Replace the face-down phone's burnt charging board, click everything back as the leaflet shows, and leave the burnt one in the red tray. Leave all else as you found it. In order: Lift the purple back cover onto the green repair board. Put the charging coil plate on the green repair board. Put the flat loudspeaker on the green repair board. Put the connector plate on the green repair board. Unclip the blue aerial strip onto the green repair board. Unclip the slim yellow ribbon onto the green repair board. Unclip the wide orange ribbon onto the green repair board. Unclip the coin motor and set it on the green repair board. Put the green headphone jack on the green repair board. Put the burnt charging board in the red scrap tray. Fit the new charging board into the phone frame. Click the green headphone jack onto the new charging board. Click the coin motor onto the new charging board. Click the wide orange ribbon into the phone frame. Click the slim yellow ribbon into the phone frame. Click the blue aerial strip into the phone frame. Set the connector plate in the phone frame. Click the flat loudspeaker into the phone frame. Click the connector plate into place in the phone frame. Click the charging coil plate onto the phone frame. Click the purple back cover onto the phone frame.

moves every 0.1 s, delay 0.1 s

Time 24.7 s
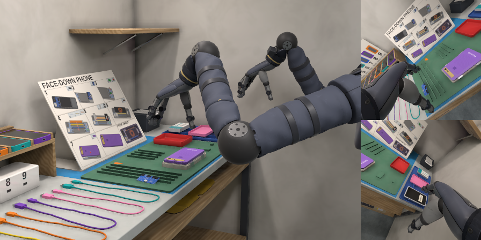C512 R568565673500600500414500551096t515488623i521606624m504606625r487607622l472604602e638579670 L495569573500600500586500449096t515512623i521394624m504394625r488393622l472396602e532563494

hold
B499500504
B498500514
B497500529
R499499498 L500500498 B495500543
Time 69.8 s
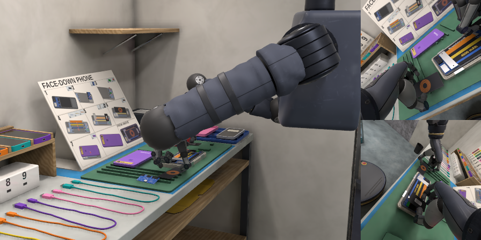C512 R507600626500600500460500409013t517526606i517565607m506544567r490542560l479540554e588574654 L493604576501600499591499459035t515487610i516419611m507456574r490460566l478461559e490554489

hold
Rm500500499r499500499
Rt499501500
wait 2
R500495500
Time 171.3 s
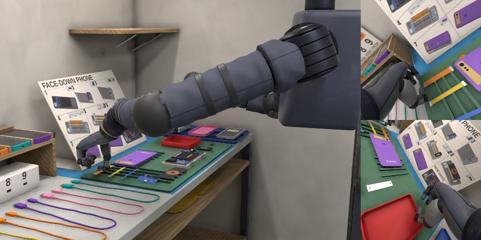C512 R486600668497600499401497483010t517529607i517565608m506543574r490540566l479539560e585571657 L438604572494600503591507460011t517472606i517435608m506456574r490460566l479461559e487545484

R505500507500520500500e507508493
R505500506500519500500e505509492
R505501507501519500500
R505502507501519500500
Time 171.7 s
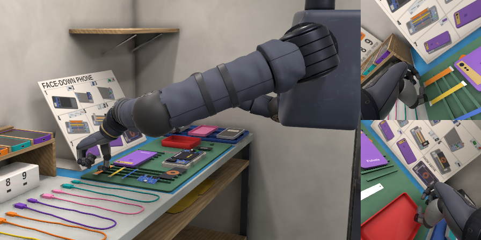C512 R488600671497600500401497512010t517529607i517565608m506543574r490540566l479539560e588574654 L438604572494600503591507460011t517472606i517435608m506456574r490460566l479461559e487545484

R504502507500518500500
R504503505500516500500
R503503503500511500500
R502503502500507500500
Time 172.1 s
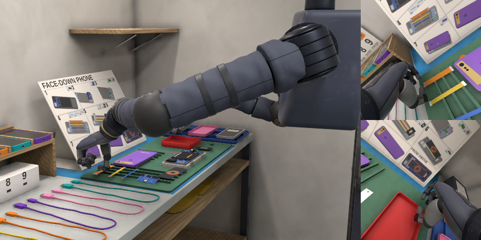C512 R490601674497600501408497538010t517529607i517565608m506543574r490540566l479539560e590577651 L438604572494600503591507460011t517472606i517435608m506456574r490460566l479461559e487546484

R501506501
R500510500
R500511500
R500509500
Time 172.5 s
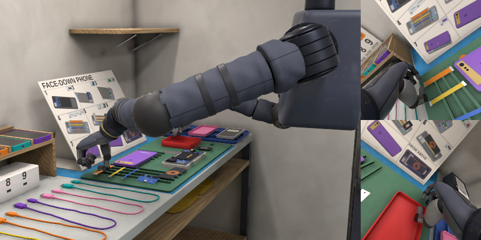C512 R490605674497600501409497540010t517529607i517565608m506543574r490540566l479539560e590578649 L438604572494600503591507460011t517472606i517435608m506456574r490460566l479461559e487546484

R500506500
R500503500
hold
hold
